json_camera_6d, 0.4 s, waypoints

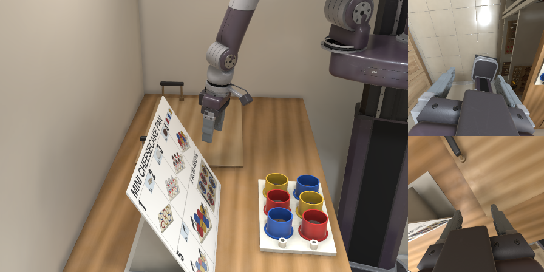R 24 -12 1320, -10 86 51, 38 -44 82, 68. L 658 52 967, 0 88 47, -95 -16 28, 94. Base. Camera 1594, 0 -88 -47
{"right": {"position": [0.024, -0.012, 1.320], "rotation": [-0.919, -0.276, 0.281, 0.380, -0.436, 0.816], "gripper": 0.068}, "left": {"position": [0.658, 0.052, 0.967], "rotation": [-0.320, 0.449, -0.834, -0.947, -0.155, 0.280], "gripper": 0.094}, "base": [0.000, 0.000, 0.000]}

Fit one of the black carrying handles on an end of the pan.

{"right": {"position": [-0.142, -0.023, 1.355], "rotation": [-0.991, -0.137, -0.006, 0.060, -0.474, 0.878], "gripper": 0.068}, "left": {"position": [0.658, 0.052, 0.967], "rotation": [-0.320, 0.448, -0.835, -0.947, -0.155, 0.280], "gripper": 0.094}, "base": [0.000, 0.000, 0.000]}
